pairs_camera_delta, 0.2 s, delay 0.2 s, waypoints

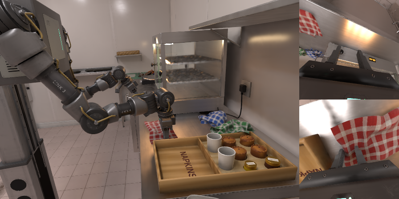R 78 187 864, 7 94 33, -7 -33 94, 34. L -62 -13 1181, 58 72 37, -26 -27 93, 50. Base. Camera 456, -7 -95 -30

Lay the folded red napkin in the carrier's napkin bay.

R: position x=+0 y=+0 z=+8 rotation rx=+0.2 ry=+0.0 rz=-0.4 grip=-12 | L: position x=+1 y=+0 z=+0 rotation rx=+0.8 ry=-0.5 rz=+0.1 | base forward=+0 left=+0 turn_left=+0.1
